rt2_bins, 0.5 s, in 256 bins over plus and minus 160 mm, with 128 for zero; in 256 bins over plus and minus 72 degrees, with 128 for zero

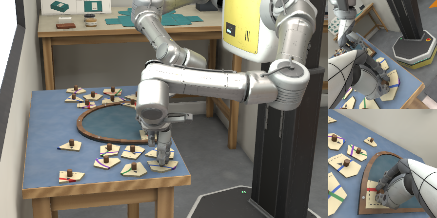R 547 193 29, 0 1 -100, 77 -64 0, 7, tips 16 37 134, 25 59 136, 6 61 135, -11 44 67. L 599 375 24, 0 0 -100, 50 86 0, 6, tips 16 -37 134, 26 -60 136, 7 -59 135, -11 -44 65. Base. Camera 1172 1552 679, -41 -84 -36, -90 44 1

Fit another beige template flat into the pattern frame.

0 128 128 128 128 128 128 235 128 124 129 129 131 129 128 130 129 128 129 127 128 128 134 128 128 128 255 128 128 128 128 128 128 128 128 128 128 128 128 128 128 128
